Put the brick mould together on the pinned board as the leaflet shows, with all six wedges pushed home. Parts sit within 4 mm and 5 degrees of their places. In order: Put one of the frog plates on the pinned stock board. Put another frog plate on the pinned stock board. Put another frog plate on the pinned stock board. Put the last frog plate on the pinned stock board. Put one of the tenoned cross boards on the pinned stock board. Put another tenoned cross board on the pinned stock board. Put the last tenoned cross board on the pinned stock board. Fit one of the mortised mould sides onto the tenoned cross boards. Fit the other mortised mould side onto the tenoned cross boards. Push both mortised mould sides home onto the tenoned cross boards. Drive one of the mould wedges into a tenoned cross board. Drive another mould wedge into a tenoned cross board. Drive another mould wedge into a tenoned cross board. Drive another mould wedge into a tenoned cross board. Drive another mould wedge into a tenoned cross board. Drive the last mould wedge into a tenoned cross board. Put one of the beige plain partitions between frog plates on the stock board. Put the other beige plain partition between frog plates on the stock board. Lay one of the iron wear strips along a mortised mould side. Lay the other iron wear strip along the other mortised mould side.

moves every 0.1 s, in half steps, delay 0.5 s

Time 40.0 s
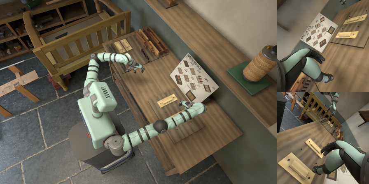C560 R589796382498600500454499589048t513509604i518569606m503569605e538761334 L503792468500600500401500485047t512491605i518431605m503431605e410765483

R486512507500534500500e500588483 L505510485
R482514515500548500500e495586480 L503514480500502500500
R478518521500556500500 L504518475
R478516523502560499500 L505522473500502500500
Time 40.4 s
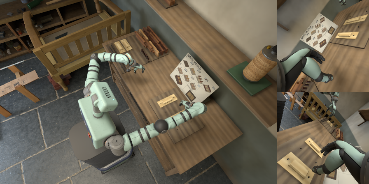C560 R590795383498600500457499590049t513508604i518570606m503570605e539769333 L503792468500600500401500485049t512492605i518430606m503430605e410765483

R480516522502562499500 L506526470
R480518522500562500500 L508528468500502500500
R480518522500562500500 L510530467500502500500
R481518524500560500500e479536512 L510530469
